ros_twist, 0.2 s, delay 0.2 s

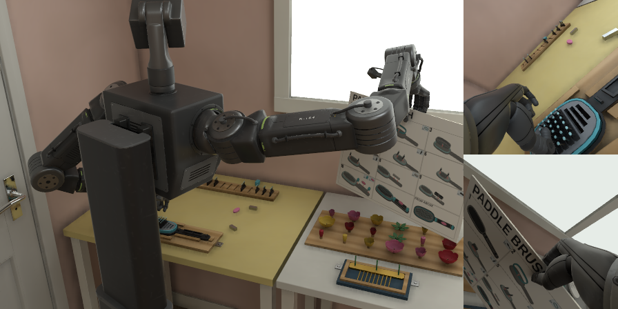R 558 -403 1282, 0 0 -100, 100 0 0, 0, tips 12 30 105, 16 42 105, 4 41 103, -11 38 102, -23 41 92. L 243 317 848, -1 0 -100, -95 -33 1, 27, tips 12 -12 90, 13 -68 91, 5 -37 63, -9 -34 56, -18 -33 50. Base. Camera -708 -958 1758, 66 64 -40, 68 -73 -4

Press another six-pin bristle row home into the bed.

right_twist: {linear: {x: 0.003, y: 0.002, z: -0.001}, angular: {x: 0.00, y: 0.00, z: 0.00}}
right_gripper: {position: 0.000}
right_thumb: {thumb_x: 0.000, thumb_y: 0.000, thumb_z: 0.000}
right_index: {index_x: 0.000, index_y: 0.000, index_z: 0.000}
right_middle: {middle_x: 0.000, middle_y: 0.000, middle_z: 0.000}
right_ring: {ring_x: 0.000, ring_y: 0.000, ring_z: 0.000}
right_little: {little_x: 0.000, little_y: 0.000, little_z: 0.000}
left_twist: {linear: {x: 0.001, y: 0.001, z: 0.035}, angular: {x: 0.00, y: 0.00, z: 0.00}}
left_gripper: {position: 0.030}
left_thumb: {thumb_x: 0.002, thumb_y: 0.008, thumb_z: 0.006}
left_index: {index_x: 0.000, index_y: 0.000, index_z: 0.000}
left_middle: {middle_x: 0.000, middle_y: 0.000, middle_z: 0.000}
left_ring: {ring_x: 0.000, ring_y: 0.000, ring_z: 0.000}
left_little: {little_x: 0.000, little_y: 0.000, little_z: 0.000}
cmd_vel: {linear: {x: 0.000, y: 0.000}, angular: {z: 0.00}}
